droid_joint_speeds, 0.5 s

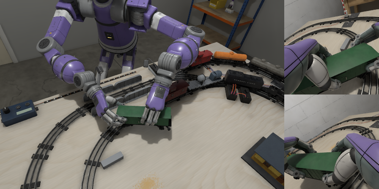R joints 96 3 -77 69 -137 19 -91, 608 256 86, -7 90 -44, 99 13 10, 46, tips 15 15 124, 20 77 125, 4 75 125, -13 74 122. L joints 101 70 -66 96 74 -53 32, 600 338 94, 9 -21 -97, -100 -3 -8, 47, tips 15 -15 124, 21 -77 125, 4 -76 125, -13 -75 122. Torso joints 368. Camera 1046 378 642, -71 -10 -70, -20 98 7

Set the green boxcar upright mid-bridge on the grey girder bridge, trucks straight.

[-0.03, -0.01, 0.02, -0.02, 0.05, 0.00, -0.06, 0.67, 0.000, 0.000, 0.000, 0.000, 0.000, 0.000, 0.000, 0.000, 0.000, 0.000, 0.000, 0.000, -0.23, -0.05, 0.27, -0.01, -0.06, -0.09, -0.04, 0.67, 0.000, 0.000, 0.000, 0.000, 0.000, 0.000, 0.000, 0.000, 0.000, 0.000, 0.000, 0.000, 0.032]
